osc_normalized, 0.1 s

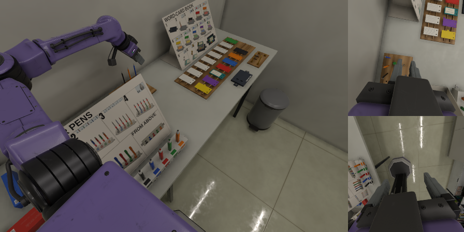R 380 -188 416, 0 0 -100, 0 -100 0, 94. L 549 563 203, 49 -2 -87, -8 -100 -3, 22. Base. Head 36 54. Camera 109 43 673, 47 35 -81, 59 -81 0

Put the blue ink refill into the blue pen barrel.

[0.000, 0.000, 0.000, 0.000, 0.000, 0.000, -1.00, -0.017, 0.107, -0.055, -0.017, -0.041, 0.014, 0.52, 0.000, 0.000, 0.000, 0.000, 0.000]
